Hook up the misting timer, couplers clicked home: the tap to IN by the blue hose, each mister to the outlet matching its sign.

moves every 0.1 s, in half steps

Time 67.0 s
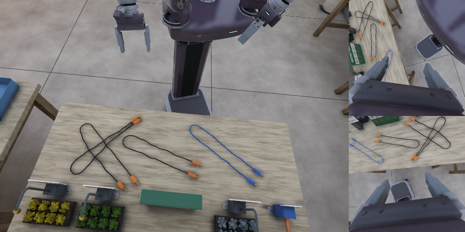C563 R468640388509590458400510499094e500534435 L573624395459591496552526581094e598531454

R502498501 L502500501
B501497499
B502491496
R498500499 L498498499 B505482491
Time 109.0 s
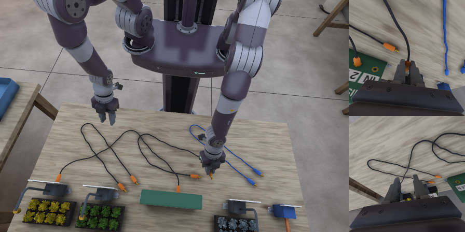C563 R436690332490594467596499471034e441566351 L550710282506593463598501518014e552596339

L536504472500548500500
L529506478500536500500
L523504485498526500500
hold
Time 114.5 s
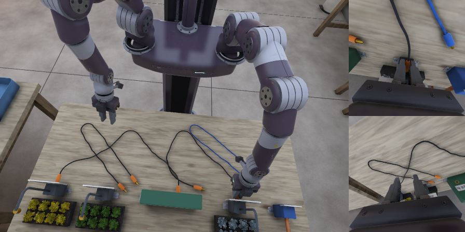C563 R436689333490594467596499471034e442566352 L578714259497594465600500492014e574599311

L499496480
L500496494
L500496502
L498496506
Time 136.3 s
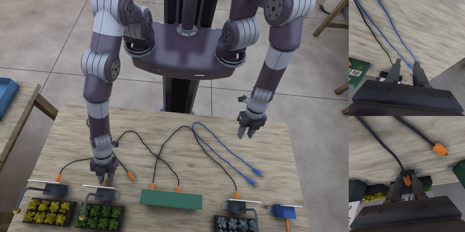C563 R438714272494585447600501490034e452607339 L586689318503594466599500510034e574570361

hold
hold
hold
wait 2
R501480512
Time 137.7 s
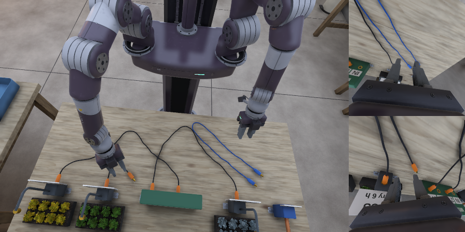C563 R453709283522591465584500554034e448593332 L586689318503594466599500510034e574570361

R525518518506464504500
R513508511504480502500
R504502506
hold
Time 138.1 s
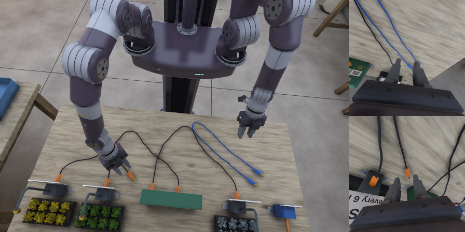C563 R456711285526592472574499568034e449594329 L586689318503594466599500510034e574570361

hold
R506514496498500500500
R511528491498498500500
R515536491
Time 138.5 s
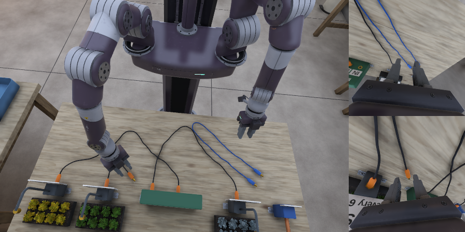C563 R457714284527592472573500568034e449598328 L586689318503594466599500510034e574570361

R515538489
R511534491498498500500
R508528494
R506526498
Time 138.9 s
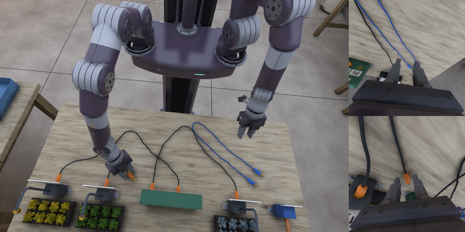C563 R460722282527592472572500569034e451605326 L586689318503594466599500510034e574570361

R504524500
R502514500
hold
hold
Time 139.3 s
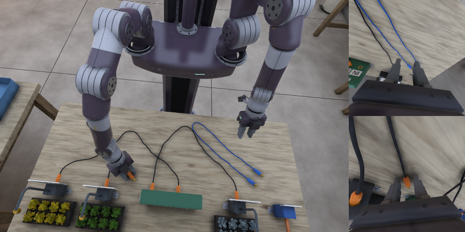C563 R460725281527592471572500569034e451609326 L586689318503594466599500510034e574570361

R500502500500500500466
hold
hold
hold
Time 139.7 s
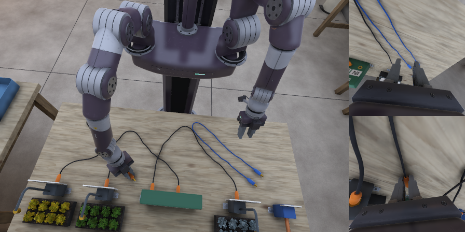C563 R460725281527592472572500569014e451609325 L586689318503594466599500510034e574570361

hold
hold
R500482500498508502500
R502462500500516502500
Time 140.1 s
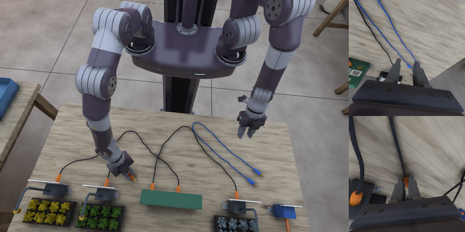C563 R460724281526592471574501567014e452607326 L586689318503594466599500510034e574570361

R510444503500522500500
R525438508500526498500
R547440511500532498500
R567446514500536500500
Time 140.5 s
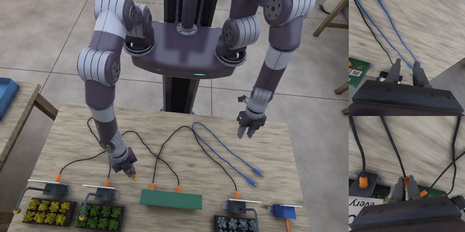C563 R465712282520592466586500552014e458595330 L586689318503594466599500510034e574570361

R587458509500540500500
R598472500500544498500
R601496488500546498500
R599516478500546498500
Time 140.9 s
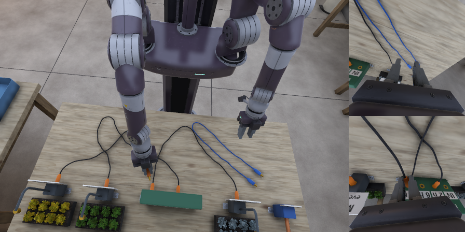C563 R485707281508592461598501522014e476593337 L586689318503594466599500510034e574570361

R585528475500542498500e568550504
R568528474500534498500e556548493 Le500500498
R551524479500524498500
R537518486498516498500
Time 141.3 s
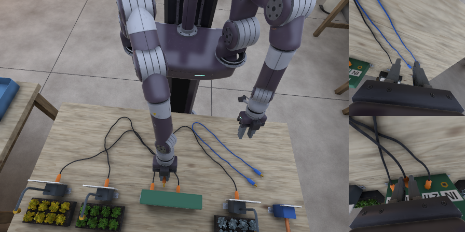C563 R500713276498592462600501496014e489603337 L586689318503594466599500510034e574570361

R518508493498508498500
hold
hold
hold
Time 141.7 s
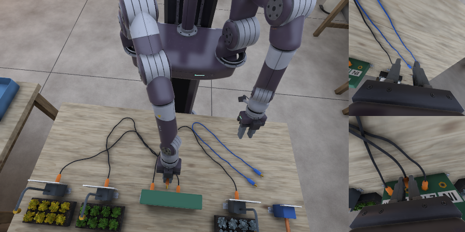C563 R503714275497592461600500492014e490605337 L586689318503594466599500510034e574570361

hold
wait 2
R496498502
hold
hold
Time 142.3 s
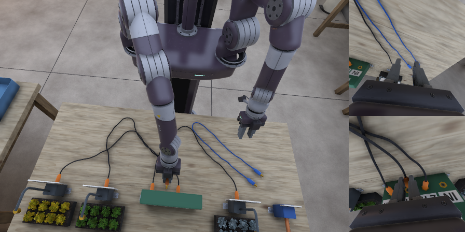C563 R502714275497592461600500492014e490605337 L586689318503594466599500510034e574570361

R500498500500502500500
hold
R498498502
R498498502
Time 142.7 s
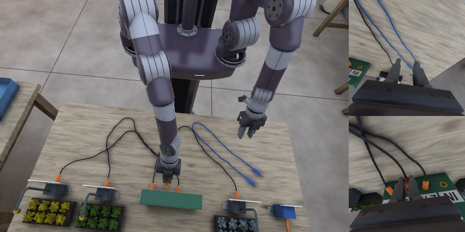C563 R502714275497592461600500492014e490605337 L586689318503594466599500510034e574570361

R494498492
R489500485500498500500
R489502485
R493502486
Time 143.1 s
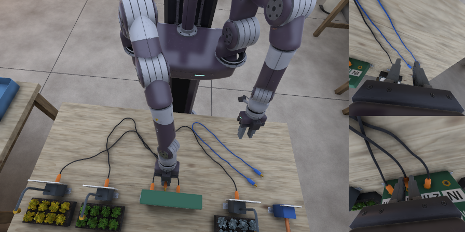C563 R501715272497592461600500492014e490606334 L586689318503594466599500510034e574570361

R497500486
R499498486
R500498492
R498498496
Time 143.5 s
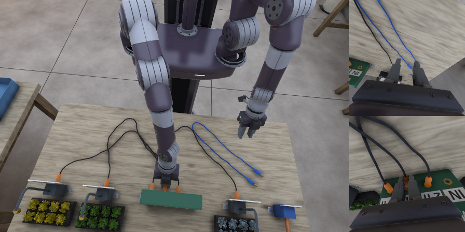C563 R501715270497592461600500492014e490607332 L586689318503594466599500510034e574570361

hold
hold
R497498484
R496498472
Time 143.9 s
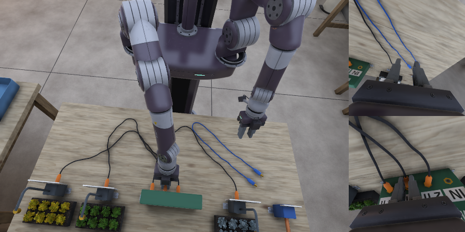C563 R501715268497592462600500493014e490607332 L586689318503594466599500510034e574570361

R496496466
R496496462
R496496462
hold
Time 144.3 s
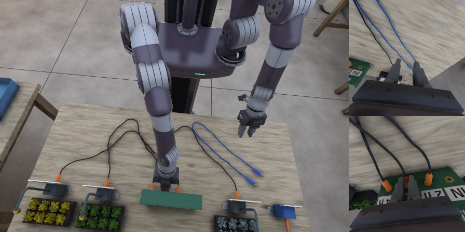C563 R500715267497593464600501493014e490607328 L586689319503594466599501510034e574570361

hold
hold
R496496468
R496496466
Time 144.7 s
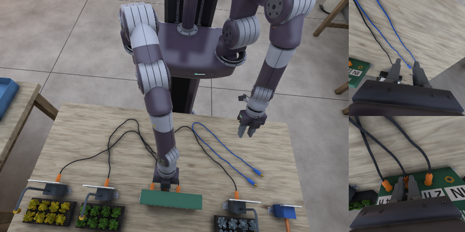C563 R500715267497593464600501493014e490607328 L586689319503594466599501510034e574570361

R496496464
R496496468
R497498482
R498498496
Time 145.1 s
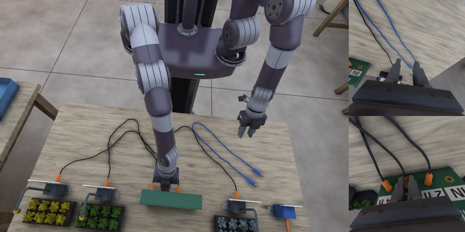C563 R500715267497593463600500493014e490607328 L586689318503594466599501510034e574570361

R500498504
R499498508
R498498506
R498498504500500500520
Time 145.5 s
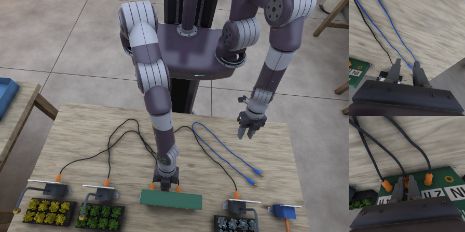C563 R500715267497592461600500493017e489607331 L586689318503594466599500510034e574570361

hold
hold
hold
hold
hold
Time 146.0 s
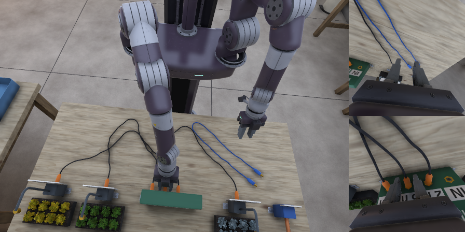C563 R500715267497592461600500493034e489607331 L586689318503594466599500510034e574570361

hold
R501478510500500498500 L507510490498492500500
R497458522500500496500 L518522473498484498500
R483450541501502492500 L529532458496474498500e506544474
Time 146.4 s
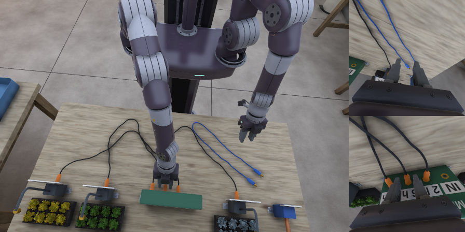C563 R500710270499592461600498493034e489602332 L589693314506594466598500518034e575574360

R463454556503504490500 L537540448496468498500
R448466561505506490500 L539544445496468498500
R440478562505506492500 L535540448496468498500e515548451
R436484564505506492500 L535538448496468496500
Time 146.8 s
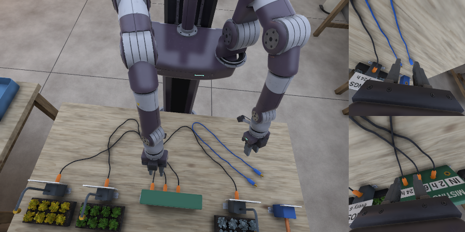C563 R489703282504593464599491488034e481590337 L596702302514593466592501540034e578584351

R425482575505508492500 L541542445496468496500
R413480584506508494500 L541544449496468496500
R407478590504508496500 L532534460496474496500
R406478592504510500500 L520522473498482496500
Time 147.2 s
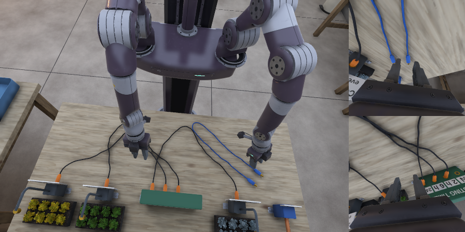C563 R472698299506594466598487483034e470581345 L604711292522592468581500558034e582592335

R406478592504510504500 L509510487498490498500
R404478592502510508500
R403478590501508512500
R405478588501508512500 L500496502
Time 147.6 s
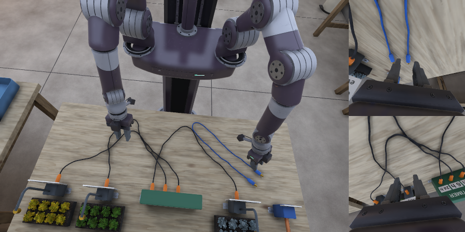C563 R452694318499594466597492477034e460575359 L605712291524592468580500560034e583594333

R413480580501508512500e474482562
R424482569501508512500
R441486554503508510500 L500500500
R458490541502506508500
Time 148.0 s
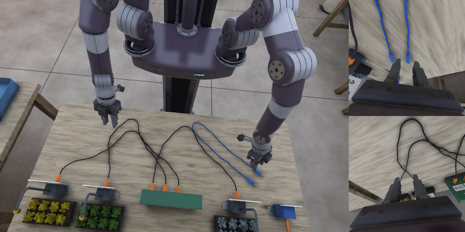C563 R438690330492594467596498472034e455571371 L605712291524592468580500560034e583594333

R477494521
hold
hold
hold
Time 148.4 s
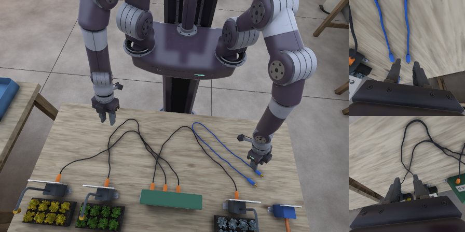C563 R436690332490594467596500471034e455571373 L605712291524592468580500560034e583594333

hold
hold
L502496502
hold
hold
